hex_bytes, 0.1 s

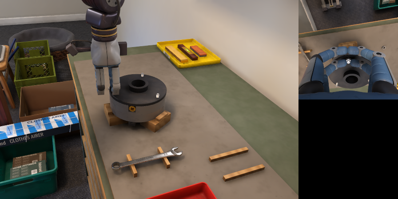R -96 377 592, 0 100 0, -24 0 97, 0, tips 19 -8 130, 18 6 129, -18 12 131, -18 -12 131. Base. Camera 483, 2 56 83, 100 -4 0

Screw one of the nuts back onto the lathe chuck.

80682B8017FB7FAAA8FFF800800800800800800800800800800800800800800800
